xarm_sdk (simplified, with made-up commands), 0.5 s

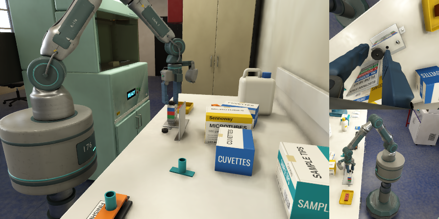R 487 247 118, 0 0 -100, 78 63 0, 38. Camera 626 -776 399, -17 94 -30, 98 18 -1
arm.set_servo_cartesian([486.8, 247.5, 118.3, -180.0, 0.3, 128.8])
arm.set_gripper_position(363)

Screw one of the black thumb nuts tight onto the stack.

arm.set_servo_cartesian([466.9, 253.0, 118.4, -179.8, 0.2, 198.6])
